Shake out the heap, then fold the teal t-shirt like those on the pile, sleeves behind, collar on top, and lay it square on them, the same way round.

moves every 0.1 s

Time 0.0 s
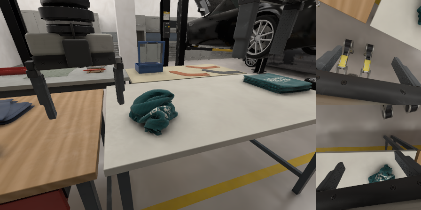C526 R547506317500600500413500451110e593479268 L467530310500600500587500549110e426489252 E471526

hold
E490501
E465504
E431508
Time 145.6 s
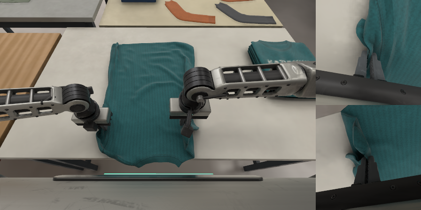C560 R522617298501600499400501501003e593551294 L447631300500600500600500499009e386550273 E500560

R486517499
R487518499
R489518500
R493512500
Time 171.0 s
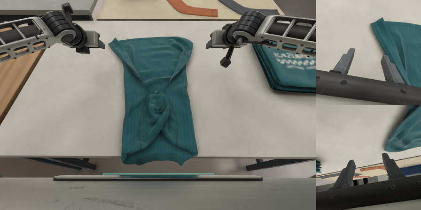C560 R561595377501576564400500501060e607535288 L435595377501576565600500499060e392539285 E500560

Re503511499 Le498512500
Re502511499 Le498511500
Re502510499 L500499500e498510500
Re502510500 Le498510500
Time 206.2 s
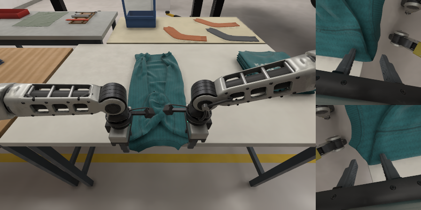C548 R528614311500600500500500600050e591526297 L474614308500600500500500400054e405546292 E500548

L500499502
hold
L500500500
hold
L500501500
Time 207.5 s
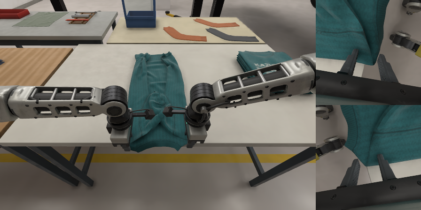C548 R528616312500600500500500600030e591528298 L474616310500600501500501400033e405547292 E500548

R500501504 L499502504
R501502505500500500490 L499502504499500500490
R501502505 L500502505
R500501504500500500490 L500502505499500501490
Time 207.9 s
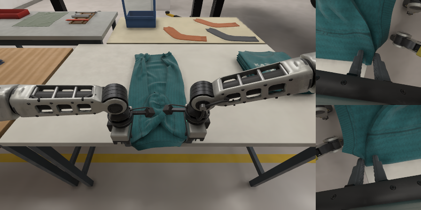C548 R529616314500600500500500600010e591528298 L474616312500600500499500400014e406547292 E500548

R500502505 L499502506500500501490
R500502505499500500495 L499503506500499500493
R500501505499500500495 L499503506500499500493
R500502505 L499503505
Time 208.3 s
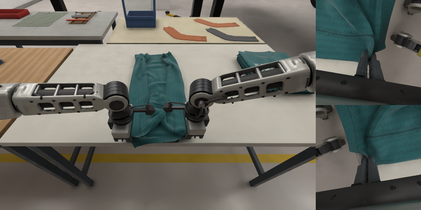C548 R528616316499600500500500600003e590528298 L474616314500600500500500400006e406547293 E500548

L499503504
hold
L499503501500500500490
hold
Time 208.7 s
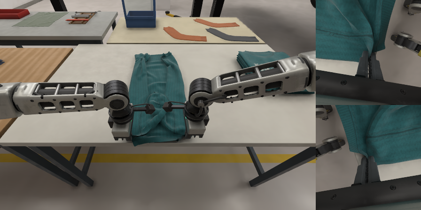C548 R528616316499600500500500600003e590528298 L474616314500600500500500400004e407547293 E500548

hold
hold
R501496499501500499500 L499498499
R501490498e502489499 L499492497501500501500
R500487497501500500500 L499488496
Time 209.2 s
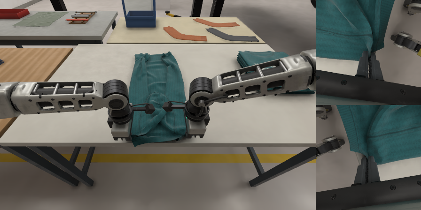C548 R529614315500600501500499600003e590526298 L474615313500600501500501400004e406546293 E500548

R500486495502500500500 L499486495
R500486492 L499487493501500500500
R500486491501500500500 L500487490
R501487488 L500486488501500500500
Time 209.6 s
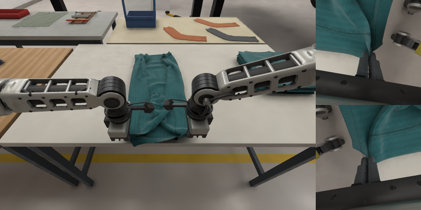C548 R529609312500600503500497600003e592522297 L474609310500600502500502400004e404544292 E500548

R501486486501500500500 L500486486
R500486483 L500486484e497492500
R500486483 L501486483501500500500e499492501
R501486482501500499500 L501486483e497493500
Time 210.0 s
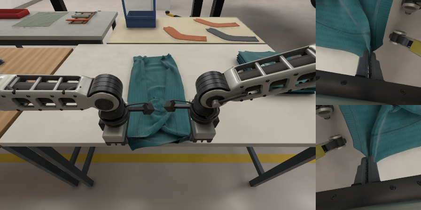C548 R529602306500600504500496600003e595519295 L474602304500600504500504400004e403541292 E500548

R501485482 L500485483501500500500
R501484483501500500500 L500484483
R501484483501500500500 L500484483501500501500
R500482482501500500500 L500482483
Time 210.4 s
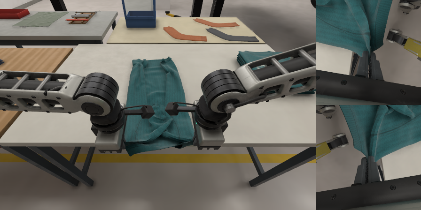C548 R529595298500600506500494600003e596515293 L474596296499600506500506400004e402538292 E500548

R501480482501500500500e503485494 L501480482501500500500
R501479482502500500500 L501479481502500500500
R500478482 L500478482502500500500
R500479484501500500500 L500478485501500500500
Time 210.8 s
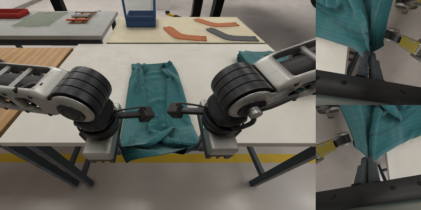C548 R529586290500600509500491600003e598508290 L474586289500600509500509400004e403534293 E500548

R501480487501500500500 L500479488501500500500
R501481491501499500500 L501481491501500500500
R500482494 L501482495
R500483496500500500500 L500484497
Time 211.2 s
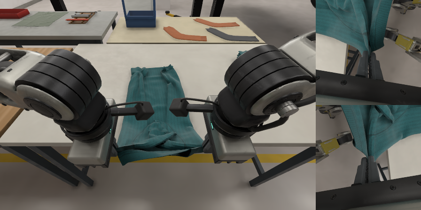C548 R530577286500599510500490599003e599504288 L474577285500599510500510401004e404529294 E500548

R500484498 L499485498
R500486498 L500485498
R500487499 L500486499
R500492499 L500492500
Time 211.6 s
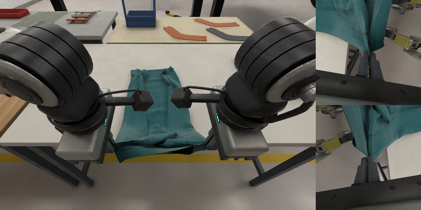C548 R530571285500599510500490599003e600501285 L474571284500600510500510400004e405525294 E500548

L500498500
hold
hold
hold
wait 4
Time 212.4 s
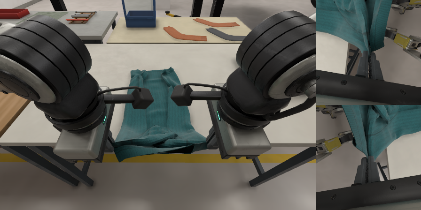C548 R530570285500599510500490599003e600500285 L474570284500600510500510400004e405525295 E500548

R500492507503500500500e499493497 L500492507503500500500
R499484515505500500500e500490494 L500484513505500500500
R499481517505500500500e501491494 L499481515505500500500
R500482517504500500500 L499481515505500500500
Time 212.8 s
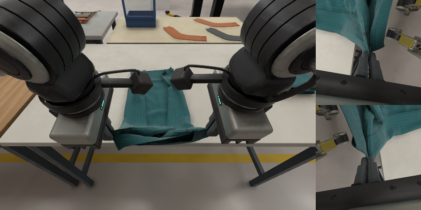C548 R529564291500599516500484599003e600497283 L474564289500599516500516401004e404521294 E500548

R500482517505500500500 L500481516505500500500
R499483516505500500500 L500482515505500500500
R499489510 L500489509
hold
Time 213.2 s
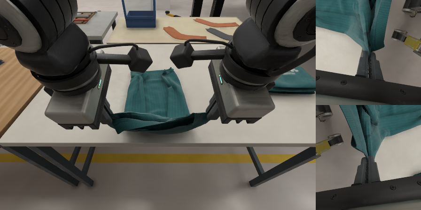C548 R529558296500598521500479598003e601495282 L474558294500598521500521402004e404518293 E500548

L499500500
hold
hold
hold
B502500500
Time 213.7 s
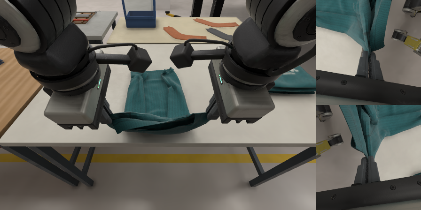C548 R529558296500598521500479598003e601495282 L474558294500598521500521402004e404518293 E500548

B511500500
B526500500
B540500500
B551500501
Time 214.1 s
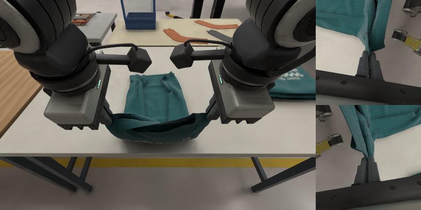C548 R529558296500598521500479598003e601495279 L474558294500598521500521402004e404518291 E500548

B556500501
B557500501
B552500500
B542500500
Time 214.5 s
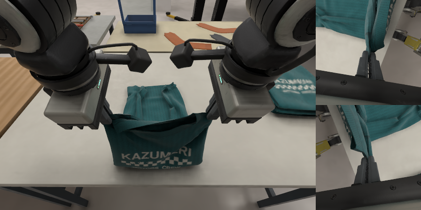C548 R529559296500598521500479598003e600495279 L474559294500598521500521402004e404518290 E500548

B528500500
B513500500
hold
hold
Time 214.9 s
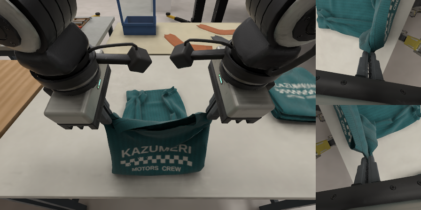C548 R529559296500598521500479598003e600495282 L474559294500598521500521402004e404518293 E500548

hold
hold
hold
hold
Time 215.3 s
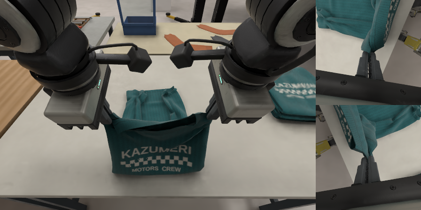C548 R529558296500598521500479598003e601495282 L474558294500598521500521402004e404518293 E500548

hold
hold
hold
hold
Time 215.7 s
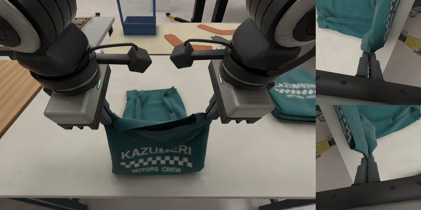C548 R529558296500598521500479598003e601495282 L474558294500598521500521402004e404518293 E500548

hold
hold
hold
hold
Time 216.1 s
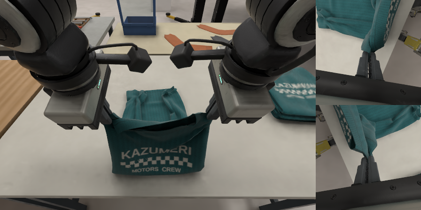C548 R529558296500598521500479598003e601495282 L474558294500598521500521402004e404518293 E500548

hold
hold
hold
hold
